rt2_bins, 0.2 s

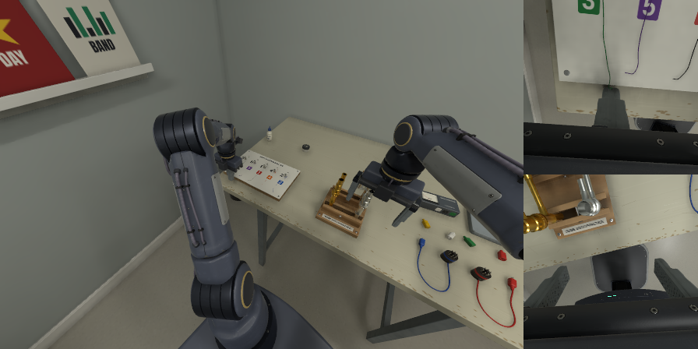R 443 43 1054, 0 0 -100, 0 -100 0, 110. L 360 552 883, -1 0 -100, 17 -99 0, 0. Camera 33 59 1455, 53 49 -69, 68 -73 0

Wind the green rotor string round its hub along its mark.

0 128 128 128 128 128 128 0 141 135 134 128 128 128 248
